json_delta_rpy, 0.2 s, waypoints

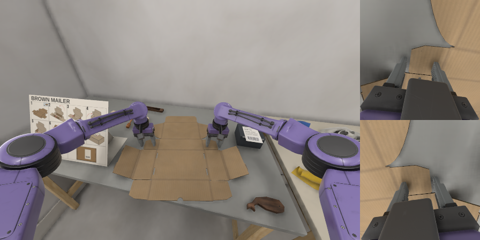R 618 -176 15, -1 7 -100, 0 -100 -7, 56. L 620 179 17, 0 -7 -100, 0 -100 7, 56. Base. Head 0 36. Camera 138 1 528, 81 1 -59, 1 -100 0

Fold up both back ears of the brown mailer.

{"right": {"position": {"x": -0.1, "y": 0.3, "z": -2.4}, "rotation": {"roll": 0.0, "pitch": -0.2, "yaw": 0.0}}, "left": {"position": {"x": -0.4, "y": 0.2, "z": -3.4}, "rotation": {"roll": -0.1, "pitch": -0.2, "yaw": 0.1}}}
